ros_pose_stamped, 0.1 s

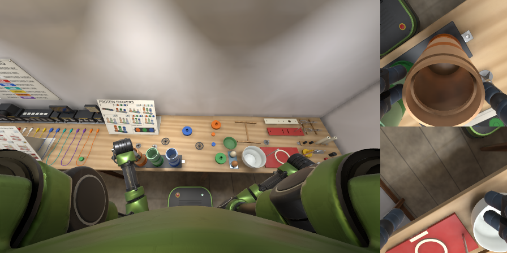R 190 -520 213, 0 0 -100, 48 88 0, 88, tips 0 -53 145, 12 52 147, -12 52 147. L 361 367 179, 0 -1 -100, 63 78 -1, 79, tips 0 48 145, 12 -48 147, -12 -48 147. Base. Camera 98 -1 968, 51 0 -86, 0 -100 0
right_pose: {position: {x: 0.1900, y: -0.5199, z: 0.2132}, orientation: {x: 0.250, y: 0.968, z: 0.001, w: 0.000}}
right_gripper: {position: 0.0877}
right_thumb: {thumb_x: 0.0000, thumb_y: -0.0528, thumb_z: 0.1453}
right_index: {index_x: 0.0115, index_y: 0.0522, index_z: 0.1468}
right_middle: {middle_x: -0.0115, middle_y: 0.0517, middle_z: 0.1467}
left_pose: {position: {x: 0.3606, y: 0.3668, z: 0.1786}, orientation: {x: 0.334, y: 0.943, z: -0.004, w: 0.002}}
left_gripper: {position: 0.0787}
left_thumb: {thumb_x: 0.0000, thumb_y: 0.0477, thumb_z: 0.1450}
left_index: {index_x: 0.0115, index_y: -0.0480, index_z: 0.1466}
left_middle: {middle_x: -0.0115, middle_y: -0.0482, middle_z: 0.1468}
base: {forward: 0.0000, left: 0.0000, turn_left: 0.000}

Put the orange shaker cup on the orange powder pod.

right_pose: {position: {x: 0.1901, y: -0.5198, z: 0.2133}, orientation: {x: 0.250, y: 0.968, z: 0.001, w: 0.000}}
right_gripper: {position: 0.0886}
right_thumb: {thumb_x: 0.0000, thumb_y: -0.0528, thumb_z: 0.1452}
right_index: {index_x: 0.0115, index_y: 0.0530, index_z: 0.1467}
right_middle: {middle_x: -0.0115, middle_y: 0.0521, middle_z: 0.1467}
left_pose: {position: {x: 0.3607, y: 0.3681, z: 0.1791}, orientation: {x: 0.020, y: 1.000, z: -0.001, w: 0.002}}
left_gripper: {position: 0.0876}
left_thumb: {thumb_x: 0.0000, thumb_y: 0.0537, thumb_z: 0.1449}
left_index: {index_x: 0.0115, index_y: -0.0509, index_z: 0.1466}
left_middle: {middle_x: -0.0115, middle_y: -0.0505, middle_z: 0.1467}
